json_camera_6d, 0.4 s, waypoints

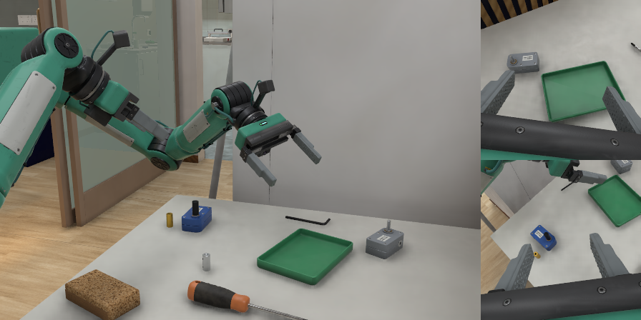R -161 -57 893, 63 50 59, 55 25 -80, 70. L 104 15 974, 58 69 -43, -79 35 -51, 110. Camera 1242, 0 -96 -28
{"right": {"position": [-0.161, -0.057, 0.893], "rotation": [0.546, -0.829, 0.122, 0.553, 0.247, -0.796], "gripper": 0.070}, "left": {"position": [0.104, 0.015, 0.974], "rotation": [0.197, -0.635, -0.746, -0.788, 0.351, -0.507], "gripper": 0.110}}

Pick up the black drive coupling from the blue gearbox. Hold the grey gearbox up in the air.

{"right": {"position": [-0.141, -0.004, 0.971], "rotation": [0.597, -0.790, 0.144, 0.523, 0.246, -0.816], "gripper": 0.070}, "left": {"position": [0.190, 0.051, 0.958], "rotation": [0.363, -0.666, -0.652, -0.723, 0.240, -0.648], "gripper": 0.110}}
